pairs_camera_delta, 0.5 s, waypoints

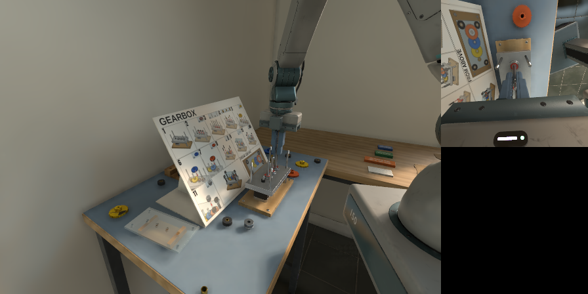R 177 9 642, 1 93 37, 83 20 -53, 6. Base. Camera 1231, -1 -93 -37

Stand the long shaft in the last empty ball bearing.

position x=+0 y=+1 z=+0 rotation rx=+0.0 ry=-0.1 rz=+0.0 grip=+11
